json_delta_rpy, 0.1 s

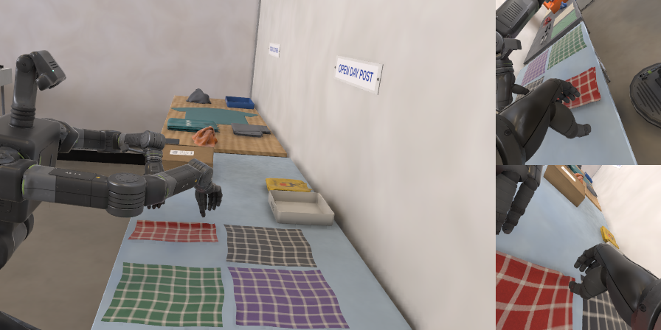R 600 111 70, 12 13 -98, 25 95 16, 30, tips 15 25 124, 21 69 125, 4 70 125, -12 69 122, -28 72 109. L 404 169 71, -3 -2 -100, -22 98 -1, 64, tips 15 -8 125, 20 -88 125, 4 -87 125, -13 -88 122, -27 -89 109. Base. Camera 522 -1368 674, 14 95 -28, 99 -11 10

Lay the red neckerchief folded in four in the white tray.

{"right": {"position": {"x": -4.9, "y": -11.8, "z": 1.7}, "rotation": {"roll": 0.0, "pitch": 1.3, "yaw": -2.6}, "grip": 0.32}, "left": {"position": {"x": 5.4, "y": 0.3, "z": 1.6}, "rotation": {"roll": -0.3, "pitch": 0.4, "yaw": 3.1}, "grip": 0.43, "thumb": {"thumb_x": 0.0, "thumb_y": -2.5, "thumb_z": 0.0}, "index": {"index_x": 0.5, "index_y": 4.1, "index_z": -0.2}, "middle": {"middle_x": 0.0, "middle_y": 3.9, "middle_z": 0.0}, "ring": {"ring_x": 0.0, "ring_y": 3.8, "ring_z": 0.0}, "little": {"little_x": 0.4, "little_y": 2.9, "little_z": 0.2}}}
